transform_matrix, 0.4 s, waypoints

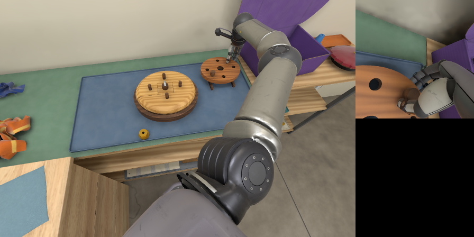R 360 -670 75, -7 30 -95, 22 -93 -31, 30, tips 14 18 104, 17 60 105, 3 61 105, -11 58 102. Base. Head -45 61. Camera 97 -51 608, 34 -34 -87, -71 -70 0
matrix: 0.973 0.217 -0.074 0.360 0.229 -0.927 0.297 -0.670 -0.004 -0.306 -0.952 0.075; gripper: 0.030; thumb: 0.014 0.018 0.104; index: 0.017 0.060 0.105; middle: 0.003 0.061 0.105; ring: -0.011 0.058 0.102
base: 0.000 0.000 0.000
head: -0.789 1.061

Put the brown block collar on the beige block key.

matrix: 0.973 0.217 -0.074 0.382 0.229 -0.925 0.303 -0.602 -0.003 -0.312 -0.950 0.154; gripper: 0.016; thumb: 0.014 0.036 0.099; index: 0.018 0.048 0.103; middle: 0.003 0.055 0.104; ring: -0.010 0.054 0.102
head: -0.787 1.061
